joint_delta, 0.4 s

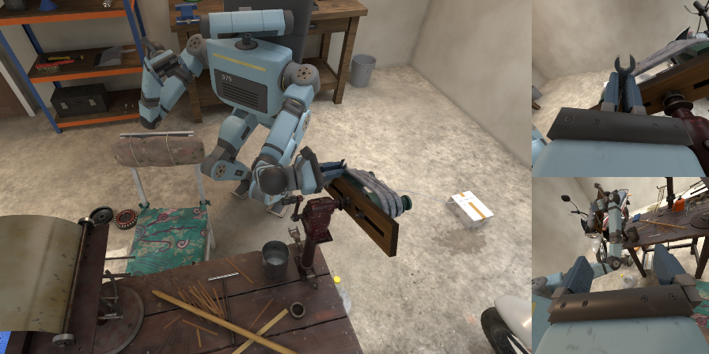R joints 52 12 -19 134 -121 76 30, 452 -60 1173, 44 90 -7, 86 -44 -27, 94. L joints 62 3 27 77 53 93 26, 558 622 1138, -69 72 4, 67 65 -36, 10. Torso joints 137. Camera 1159 767 1731, -59 -36 -73, -52 85 0

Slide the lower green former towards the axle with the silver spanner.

R499502504504502501501500 L478498472539494485539490
